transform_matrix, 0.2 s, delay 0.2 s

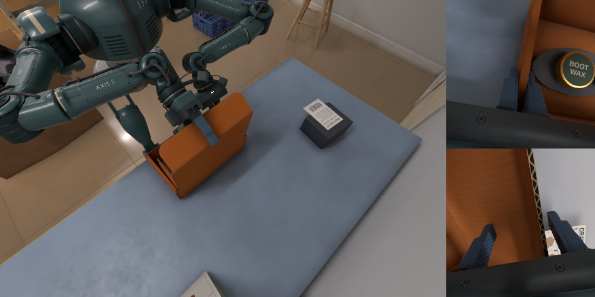R 580 -68 1005, 85 2 -53, 53 2 85, 71. L 450 84 830, 58 1 -82, 1 -100 0, 9. Base. Camera 815 -220 1476, -37 31 -88, 66 75 -1
right matrix: -0.028 0.530 0.847 0.580 1.000 0.018 0.022 -0.068 -0.003 0.848 -0.531 1.005; gripper: 0.071
left matrix: 0.818 0.013 0.575 0.450 0.009 -1.000 0.009 0.084 0.575 -0.002 -0.818 0.830; gripper: 0.009
base: 0.000 0.000 0.000

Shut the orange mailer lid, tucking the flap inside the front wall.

right matrix: -0.026 0.781 0.623 0.561 1.000 0.018 0.019 -0.069 0.004 0.624 -0.782 0.985; gripper: 0.094
left matrix: 0.820 0.009 0.573 0.450 0.005 -1.000 0.008 0.084 0.573 -0.003 -0.820 0.830; gripper: 0.000
